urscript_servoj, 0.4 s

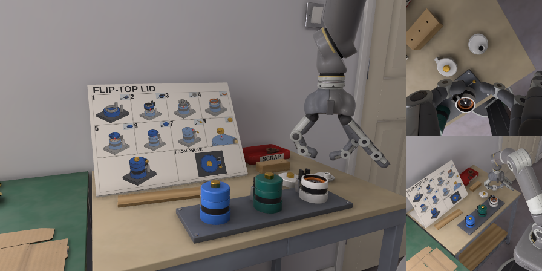R joints 12 34 -25 103 4 54 82, 528 -294 88, 1 -3 -100, -78 -62 1, 27, tips 0 -30 157, 30 123 159, 0 21 160, -30 123 159. Torso joints 658. Base. Camera 93 319 303, 84 -50 -22, -51 -86 0
servoj([0.2091, 0.5980, -0.4385, 1.7895, 0.0649, 0.9365, 1.4277])
rq_move(209)
set_thumb([0.000, -0.030, 0.157])
set_index([0.030, 0.123, 0.159])
set_middle([0.000, 0.021, 0.160])
set_ring([-0.030, 0.123, 0.159])
set_torso([0.658])
set_base([0.000, 0.000, 0.0000])

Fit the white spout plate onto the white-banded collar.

servoj([0.3238, 0.7623, -0.4060, 1.5893, 0.0902, 1.0062, 1.3778])
rq_move(224)
set_thumb([0.000, -0.023, 0.158])
set_index([0.030, 0.125, 0.157])
set_middle([0.000, 0.019, 0.160])
set_ring([-0.030, 0.125, 0.156])
set_torso([0.659])
